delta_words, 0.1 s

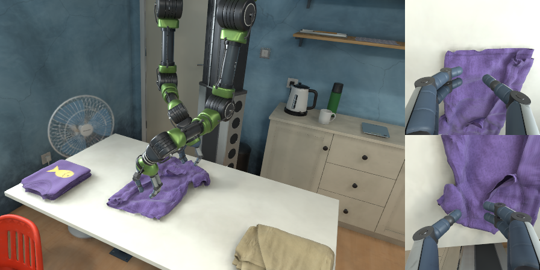R -8 695 1186, 0 100 0, -89 0 45, 40, tips 0 -29 145, 12 27 146, -12 28 146. L -166 700 944, 0 100 0, -91 0 42, 36, tips 0 27 145, 12 -26 146, -12 -26 147. Base. Camera 798, 3 42 91, 100 -7 0

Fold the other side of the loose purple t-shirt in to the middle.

R left 1 away 1 open 1t500500500i500500500m500499500 L left 1 away 1 open 1t500499500i500500500m500500500 B498504501
